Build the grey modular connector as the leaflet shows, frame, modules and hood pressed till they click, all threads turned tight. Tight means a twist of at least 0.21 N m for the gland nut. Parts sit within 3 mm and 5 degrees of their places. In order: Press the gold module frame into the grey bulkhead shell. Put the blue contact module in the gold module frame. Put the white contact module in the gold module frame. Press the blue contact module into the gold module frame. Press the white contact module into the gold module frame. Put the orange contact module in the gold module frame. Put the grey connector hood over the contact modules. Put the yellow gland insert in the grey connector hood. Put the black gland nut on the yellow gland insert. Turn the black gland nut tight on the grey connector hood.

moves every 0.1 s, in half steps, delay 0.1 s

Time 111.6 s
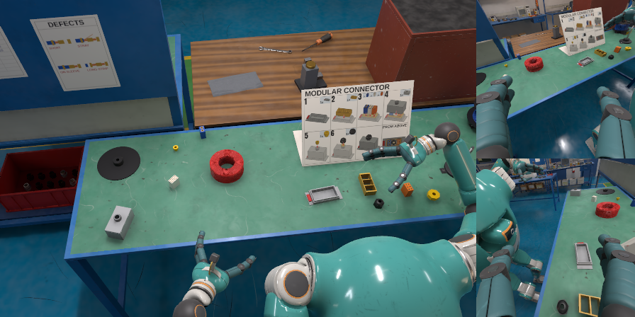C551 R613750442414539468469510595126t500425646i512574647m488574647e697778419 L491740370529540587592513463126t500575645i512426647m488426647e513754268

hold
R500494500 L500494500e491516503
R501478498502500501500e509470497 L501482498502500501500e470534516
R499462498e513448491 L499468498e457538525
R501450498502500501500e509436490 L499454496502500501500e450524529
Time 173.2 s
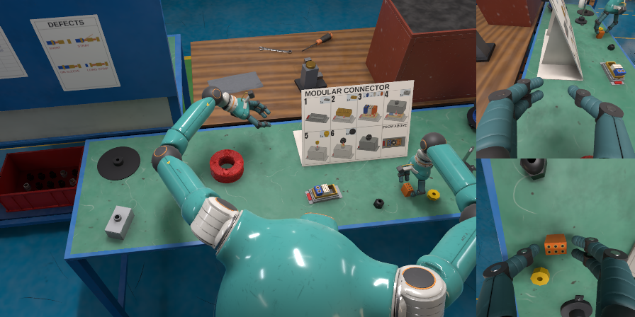C551 R653792455500600500477500597045t500469645i512531646m488531646e657724381 L525763514581557509511500401038t500528645i512473647m488473646e445733441

hold
Rt500506498i500495499m500495499
Rt500510497i500492498m500492498
hold
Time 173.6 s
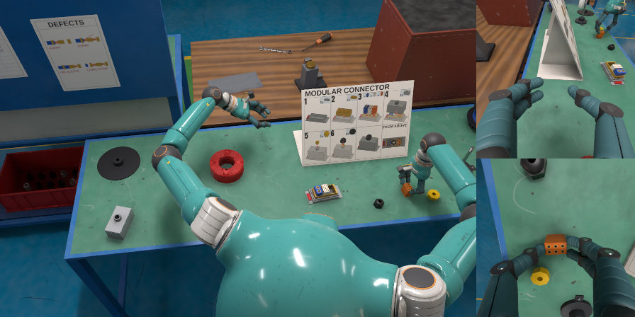C551 R653792455500600500477500597030t500476645i512524646m488524646e657724381 L525763514581557509511500401038t500528645i512473647m488473646e445733441

Rt500510497i500492498m500492498
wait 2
R500478500 L490486492498492499500t500509500i500491500m500492500
R496456499 L473476482495484497500t500517500i500483500m500483500
R477436499 L451478464494482493500t500517500i500482500m500482500
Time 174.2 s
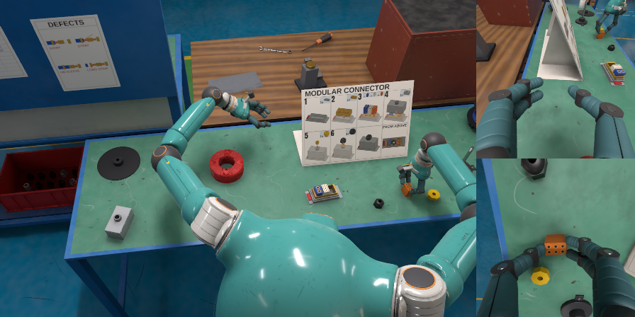C551 R653790455500600500477500597029t500477645i512523646m488523646e657723381 L524762513581557510513499401041t500530645i512471647m488472646e443732440

R455432500 L431488450491480490500i500488500m500488500
R431440502 L419496445488480491500
R412456502e484476518 L417502441488480491500t500502500
R408470501498500500500e479482523 L419504443489482490500
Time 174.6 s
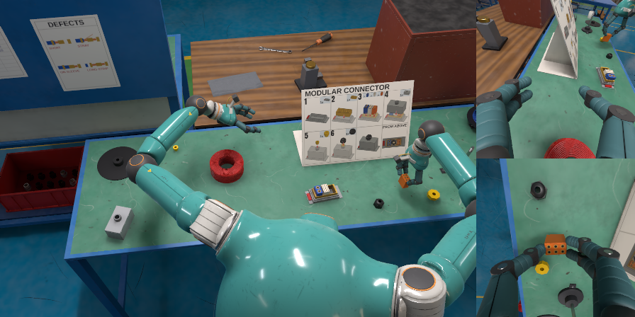C551 R644777455500600500477500597029t500477645i512523646m488523646e657717382 L510758504582553519527492404074t500546646i512455647m488455647e427727427

R408476501 L421504444490484492500
R408486501 L425510443488486494500e453488421
R408486503 L426506445490486494500e460518415
R406490503 L419508443491484496500e465530412
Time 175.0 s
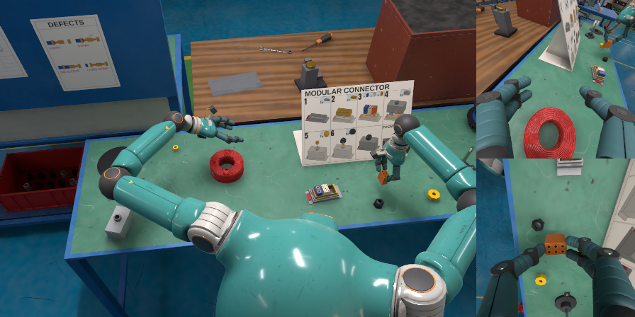C551 R624771456500600500477500597029t500477645i512523646m488523646e652715387 L493759492582550526539483409075t500547646i512454647m488455647e414721409

R402494502e477500518 L414508440491484496500e468516405
R400500501e455502535 L416508438491484498500
R398504503498502500500 L418508439492482500500
R406506503 L418506439494482499500
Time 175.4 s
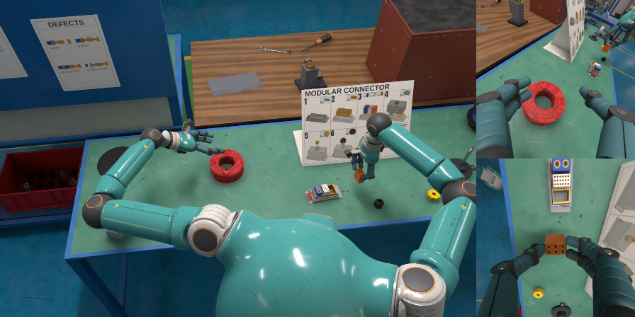C551 R603771456500600500478500597029t500477645i512523646m488523646e644715394 L475761479580550533549476416075t500547646i512454647m488455647e406725388

R420528500 L416512437492482502500
R443532501 L418508439495482503500
R469534501 L420508439497482505500
R488528501 L420510439497482505500e512516409
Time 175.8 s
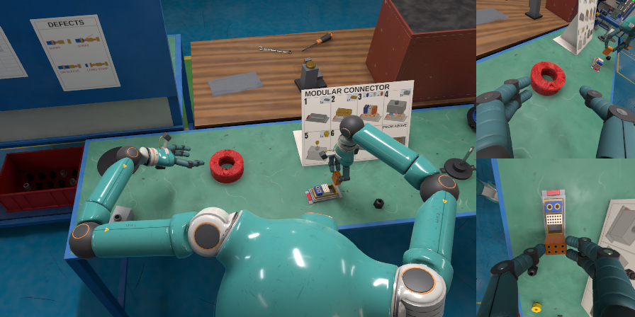C551 R585774457500600499478501598029t500477645i512523646m488523646e633718400 L457762465574552542561473425075t500547646i512454647m488455647e404725367

R496516501 L420510439499482506500e521534413
L420512439500480508500e528540416
R500500500 L420514439500478508500e533542420
L420516439502478510500e540548427
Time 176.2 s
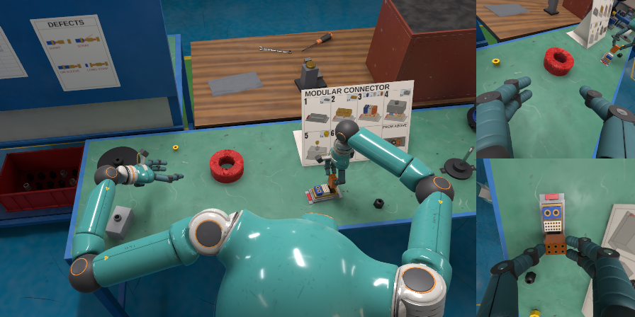C551 R584778457500600500478500598029t500477645i512523646m488523646e632720401 L439764452565556552573476436075t500547646i512454647m488455647e408731347

R500502500 L420518440505478511500e542540433
L420520440505478511500e546540440
L420522440505476513500e547538446
L421526442507474513500e547530448
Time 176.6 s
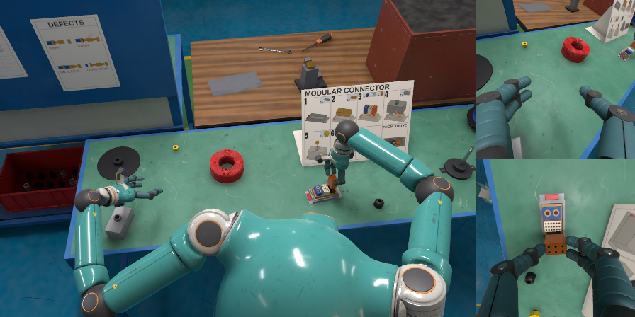C551 R584779457500600499478500598029t500477645i512523646m488523646e632720401 L421768439550559563584483448075t500547646i512454647m488455647e418740332

L423528442507474513500e552538457
L428534447507474513500e552544467
L438536455507476513500e547538473
L453534466506480509500e538526479
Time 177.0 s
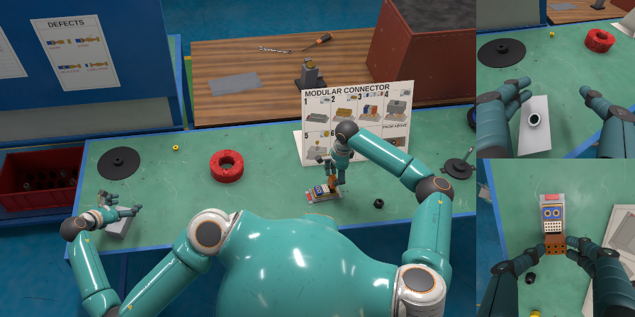C551 R584779457500600499478501598029t500477645i512523646m488523646e632720401 L404774427531559574594494465075t500547646i512454647m488455647e429749323

L468532479503482505500
L485522489503488503500
L495510497
L498504499500498500500
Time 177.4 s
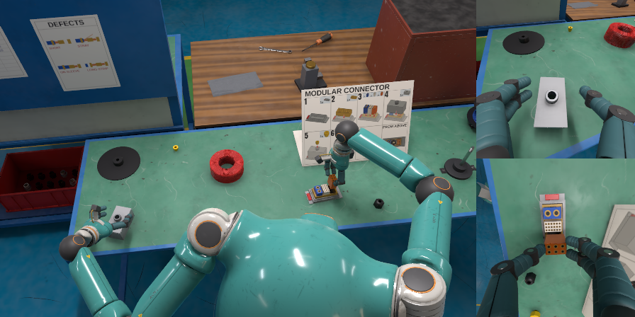C551 R584779457500600499478500598029t500477645i512523646m488523646e632720401 L396781421519557580597500477075t500547646i512454647m488454647e436754319

L500502500
hold
hold
hold
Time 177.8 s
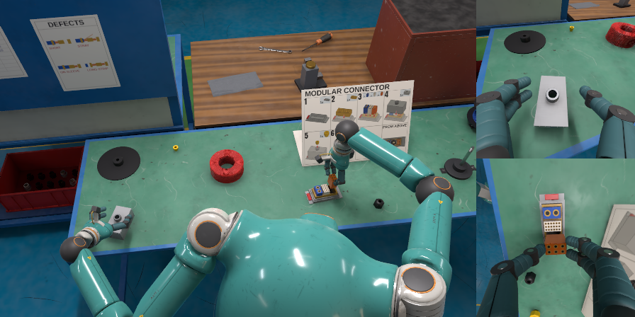C551 R584779457500600499478500598029t500477645i512523646m488523646e632720401 L396781421518557580598500478075t500547646i512454647m488454647e436754319

R503502495502500501500
R504508491504500501500
R504518493 L500500500
R501526498
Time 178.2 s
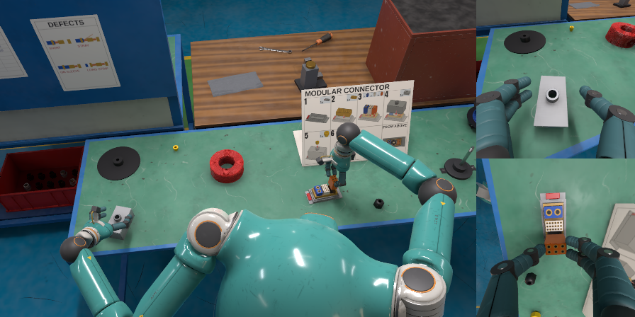C551 R584780456499600501478499598029t500477645i512523646m488523646e634721400 L396781421518557580598500478075t500547646i512454647m488454647e436754319

R500524500
R498516500
R500510500
R500508500
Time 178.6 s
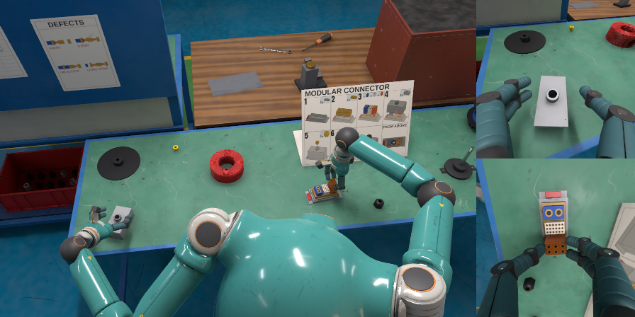C551 R584784456499600501478499598029t500477645i512523646m488523646e634724399 L396782421518557580598500478075t500547646i512454647m488454647e436754319

R500510500
R498512500
R500508500
hold
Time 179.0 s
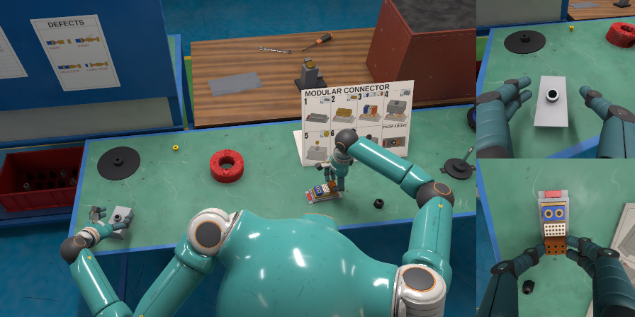C551 R584787456499600501478499598029t500477645i512523646m488523646e634725399 L396782421518557580598500478075t500547646i512454647m488454647e436754319

hold
hold
R500508500t500518494i500485495m500485495
R500514500t500529487i500476491m500476491
R500516500t500533484i500473489m500473489
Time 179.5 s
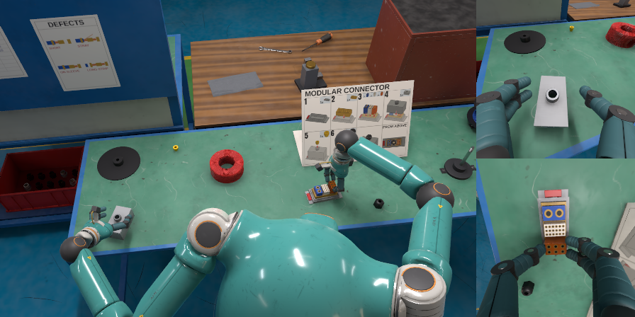C551 R584788456499600501478499598028t500477645i512523646m488523646e634725399 L396782421518557580598500478075t500547646i512454647m488454647e436754319

R500514502t500531485i500475490m500475490
R500516500t500525490i500480493m500480493
R500518500t500521492i500483494m500483494
R500520500t500523490i500481493m500481493
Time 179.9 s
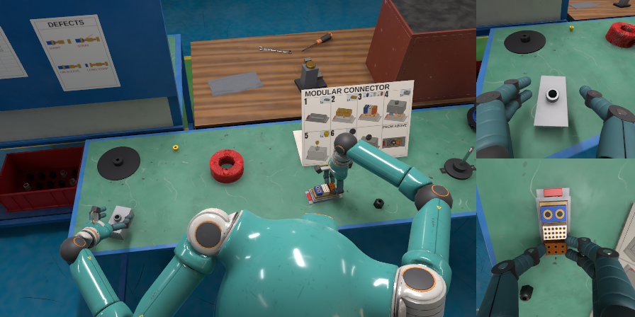C551 R584791456499600502478498598027t500478645i512522646m488522646e633727399 L396781421518557580598500478075t500547646i512454647m488454647e436754319

R500524500500500500500t500526488i500479492m500479492
R500528500t500529486i500477492m500477492e498506499
R500530500t500532485i500475491m500475491
R500530500t500535482i500473489m500473489
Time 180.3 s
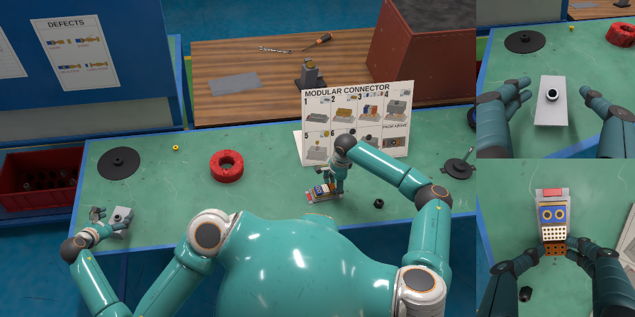C551 R584791456499600502478498598027t500477644i512521645m488522645e633727399 L396781421518557580598500478075t500547646i512454647m488454647e436754319

R500528500t500536481i500472489m500472489
R502518500i500472488m500472488
R502506500t500537480
R500498500
